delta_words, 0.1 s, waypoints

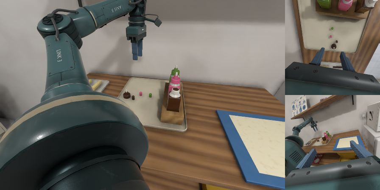R 404 138 -188, -13 7 99, 99 7 12, 110. L -22 172 585, 0 100 0, -32 0 -95, 51. Base. Head 61 34. Camera 404, 0 56 83, 100 0 0

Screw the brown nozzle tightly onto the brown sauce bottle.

R right 0 L left 42 down 18 near 3 ccw 21 B500500500
